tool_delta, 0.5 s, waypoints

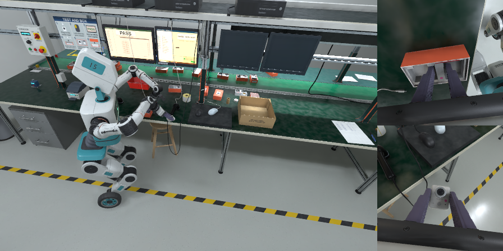R -113 915 1187, 55 76 34, 53 0 -85, 44. L -344 1046 1466, -44 90 6, -13 0 -99, 28. Base. Camera 1838, 2 64 77, 100 -3 0

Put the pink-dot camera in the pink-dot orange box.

R474363514524495471490 L490497471500501500500 B500500500
